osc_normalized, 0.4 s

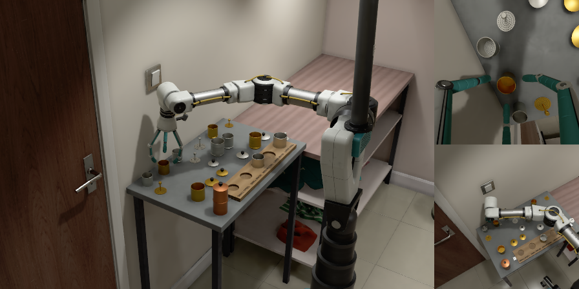R 739 23 74, 13 -1 -99, -56 82 -8, 76, tips 0 -45 199, 39 23 199, -38 22 199. Base. Camera -366 1523 1223, 43 -75 -51, -87 -50 0

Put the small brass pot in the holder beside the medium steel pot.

[-0.001, -0.003, 0.001, 0.000, 0.000, 0.000, 0.13, 0.000, 0.000, 0.000, 0.000, 0.000, 0.000, 0.000, 0.000, 0.000, 0.000, 0.000, 0.000]
